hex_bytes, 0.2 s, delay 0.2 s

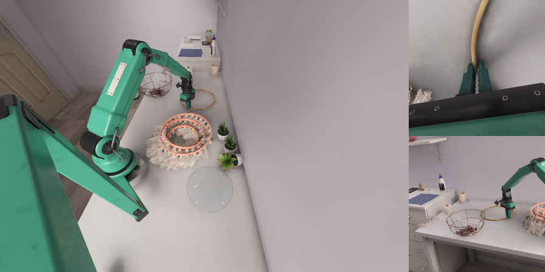R -108 572 792, 0 100 0, 47 0 88, 7. Camera 585, 0 74 67, 100 0 0

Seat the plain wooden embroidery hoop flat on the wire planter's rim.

8007FD67D800800800FFF
